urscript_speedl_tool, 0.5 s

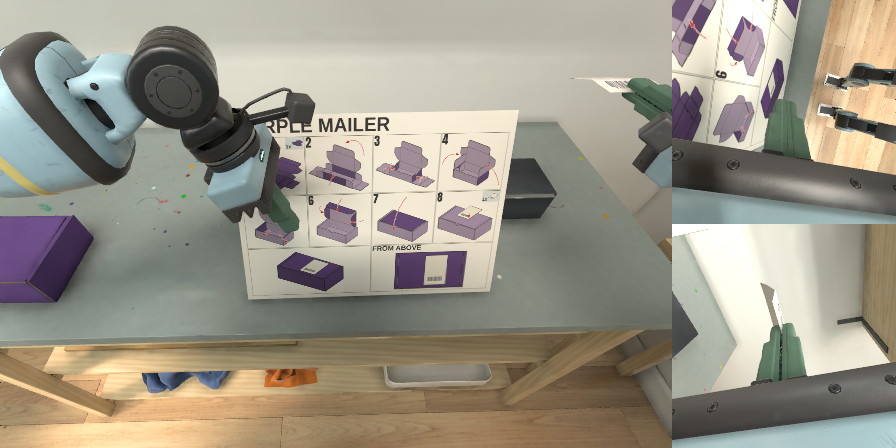R 369 203 383, -1 9 100, 0 -100 9, 0. L -63 333 286, 37 93 0, 1 -1 -100, 0. Base. Head 0 50. Camera 524, 0 76 65, 100 0 0

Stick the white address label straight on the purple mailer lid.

speedl(in_tool([0.000, 0.000, 0.000, 0.00, 0.00, 0.00]), a=5) # right
rq_move(247) # right
speedl(in_tool([0.000, 0.000, 0.000, 0.00, 0.00, 0.00]), a=5) # left
rq_move(245) # left
set_base([0.000, 0.023, 0.000])
set_head([0.00, 0.00])
